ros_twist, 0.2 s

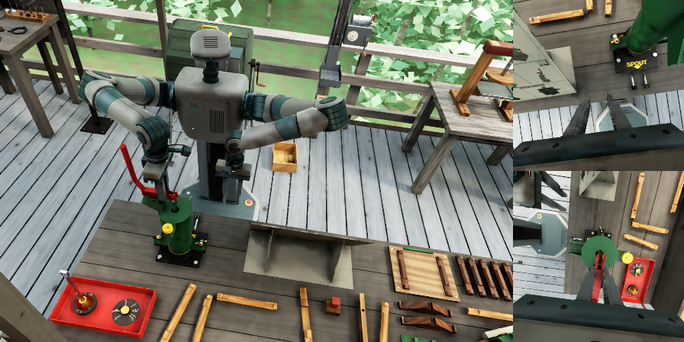R 639 -17 345, 0 -1 -100, 100 0 0, 18. L 470 175 158, 20 0 -98, 0 -100 0, 40. Base. Camera 1307 310 1206, -69 -4 -72, -14 99 8

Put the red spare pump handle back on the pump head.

right_twist: {linear: {x: -0.002, y: 0.003, z: -0.014}, angular: {x: 0.00, y: 0.00, z: 0.00}}
right_gripper: {position: 0.000}
left_twist: {linear: {x: 0.000, y: 0.000, z: 0.000}, angular: {x: 0.00, y: 0.00, z: 0.00}}
left_gripper: {position: 0.040}
cmd_vel: {linear: {x: 0.000, y: 0.000}, angular: {z: 0.00}}
